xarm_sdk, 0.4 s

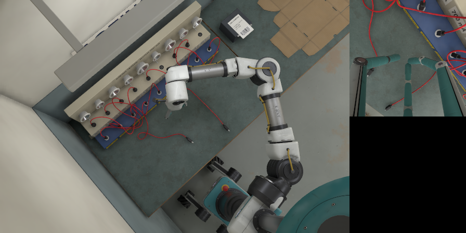R 585 -152 116, 6 2 -100, 20 -98 -1, 15, tips 0 -26 200, 6 3 200, -6 5 200. Base. Camera 381 68 1525, 12 -13 -98, -76 -64 0
arm.set_servo_cartesian([585.2, -152.5, 115.8, -179.6, -3.8, 11.7])
arm.set_gripper_position(71)
arm.move_thumb(0.0, -26.5, 199.6)
arm.move_index(6.0, 3.3, 199.7)
arm.move_middle(-6.1, 4.7, 199.8)
base.move(0.0, 0.0, 0.0)

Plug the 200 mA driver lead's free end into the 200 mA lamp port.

arm.set_servo_cartesian([460.6, -115.1, 50.2, -180.4, 24.7, 5.8])
arm.set_gripper_position(69)
arm.move_thumb(0.0, -25.9, 198.9)
arm.move_index(6.2, 2.8, 199.8)
arm.move_middle(-6.1, 4.0, 199.7)
base.move(0.0, -0.1, 0.0)
